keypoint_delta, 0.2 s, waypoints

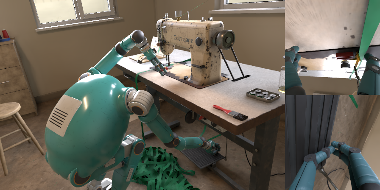R 437 1052 1280, 61 68 41, 45 -72 53, 0, tips 0 -2 143, 12 5 147, -12 6 146. L 64 377 1214, 46 88 5, -19 5 98, 126, tips 0 89 137, 12 -88 138, -12 -88 138. Base. Camera 1150, -4 40 92, 99 11 0

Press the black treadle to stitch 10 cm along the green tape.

R498523499500502498500502498t500500501i500497499m500499500 L500500500501501499501501499t500500501i500500500m500500500 B500500500
